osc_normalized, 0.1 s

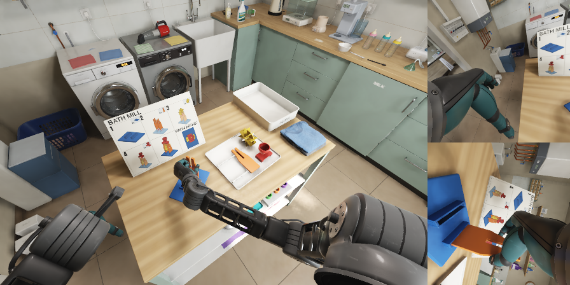R 536 -411 131, 18 -87 -46, 98 20 1, 30, tips 14 14 124, 15 74 125, 6 45 65, -10 42 58. L 527 -45 327, 1 -15 -99, -98 -20 2, 96, tips 15 12 123, 21 -106 124, 4 -106 125, -13 -107 122. Base. Camera 201 -66 822, 34 -56 -76, -85 -53 0

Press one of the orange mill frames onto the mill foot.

[-0.001, 0.000, -0.019, -0.015, -0.016, 0.000, 0.68, 0.000, 0.000, 0.000, 0.000, 0.000, 0.000, -0.006, 0.004, 0.000, 0.000, 0.002, -0.006, 0.000, 0.000, 0.000, 0.000, 0.000, 0.000, -1.00, 0.000, 0.000, 0.000, 0.000, 0.000, 0.000, 0.000, 0.000, 0.000, 0.000, 0.000, 0.000, 0.000, 0.000, 0.000]
